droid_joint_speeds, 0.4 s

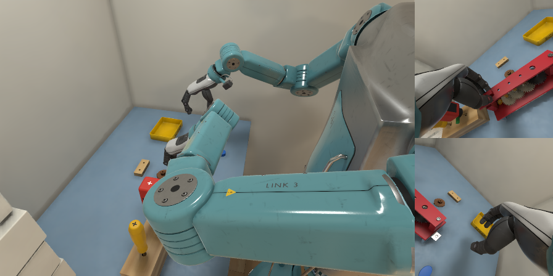R joints 25 38 -17 111 33 -79 20, 500 -283 174, 0 0 -100, 99 12 0, 50, tips 15 14 125, 24 79 126, 6 79 126. L joints 74 7 -96 95 32 -88 101, 464 -31 143, -1 -3 -100, -99 -14 1, 7, tips 15 -36 124, 24 -57 125, 6 -59 124. Torso joints 371. Base. Camera 254 418 657, 22 -74 -63, -96 -29 0

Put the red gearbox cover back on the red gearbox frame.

[0.00, 0.00, 0.00, 0.00, 0.00, 0.00, 0.00, 0.48, 0.000, 0.000, 0.000, 0.000, 0.000, 0.000, 0.000, 0.000, 0.000, -0.04, -0.01, -0.02, -0.05, -0.03, 0.02, 0.02, 1.00, 0.000, 0.000, 0.000, 0.000, 0.000, 0.000, 0.000, 0.000, 0.000, 0.000, 0.000, 0.000, 0.000]
